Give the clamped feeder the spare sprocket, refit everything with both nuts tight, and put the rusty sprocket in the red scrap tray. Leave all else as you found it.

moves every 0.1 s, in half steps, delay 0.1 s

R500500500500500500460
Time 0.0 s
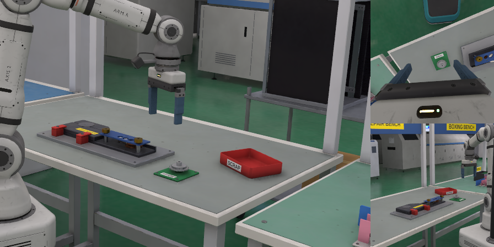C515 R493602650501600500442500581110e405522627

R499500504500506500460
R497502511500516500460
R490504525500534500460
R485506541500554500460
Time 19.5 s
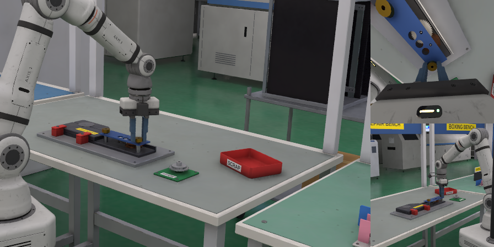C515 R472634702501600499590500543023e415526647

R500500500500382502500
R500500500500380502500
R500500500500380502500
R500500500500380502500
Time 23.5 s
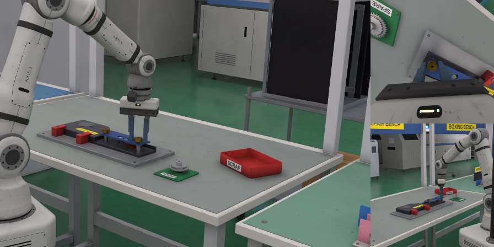C515 R472634702500600501402500521031e415526646

R500500500500618500500
R500500500500618500500
R500500500500620500500
R500500500500620500500
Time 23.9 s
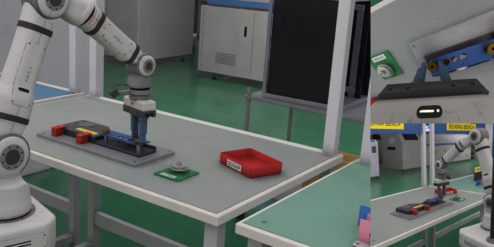C515 R472634702501600500458500591031e414526646

R500498500500620500500
R500500500498618500500
R500500500498618499500
R500500500500616498500
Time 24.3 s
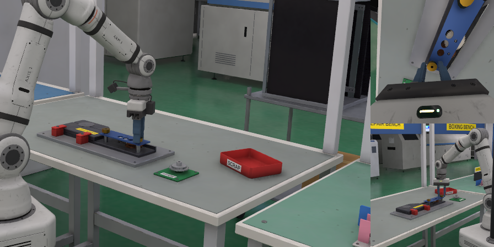C515 R472634702500600499529501596031e415526647

R500498500500604498500
R500498498500586500500
R500500500500552500500
hold
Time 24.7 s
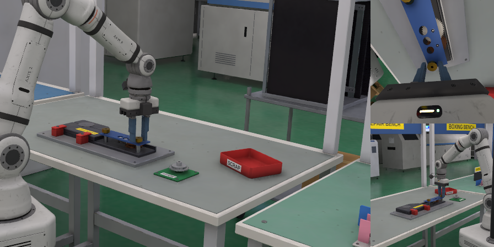C515 R472634702500600499582500557031e415526647

hold
R500500500500500500481
hold
hold
hold
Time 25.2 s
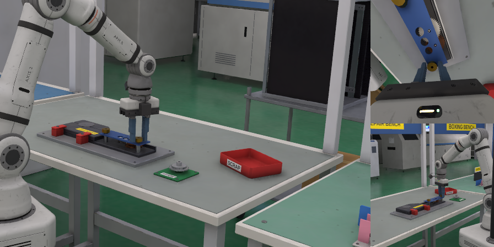C515 R472634702500600499585500553024e415526647

R500498500
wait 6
R500496500
hold
hold
R500496500500468500500
R500496500500434500500
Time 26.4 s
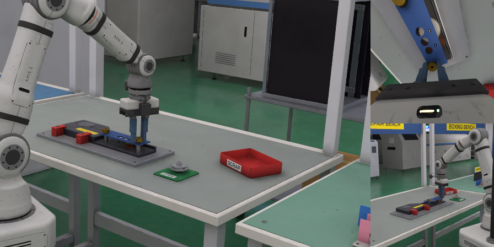C515 R472634702500600499585500553023e415526647

R500496500500406500500
R500496500500392502500
R500496500500384502500
R500496500500380502500
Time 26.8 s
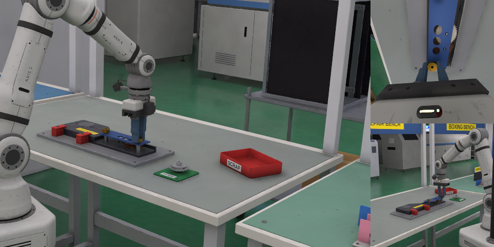C515 R472634702501600499542500591023e415526647

R500496500500380502500
R500496500502380501500
R500496500502382501500
R500496502500380502500
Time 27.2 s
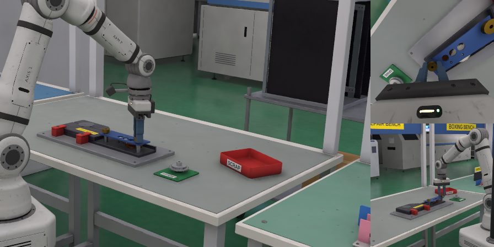C515 R472634702501600500461501592023e414526646

R500496502500380500500
R500496502502380501500
R500496502502382501500
R500496502502382501500
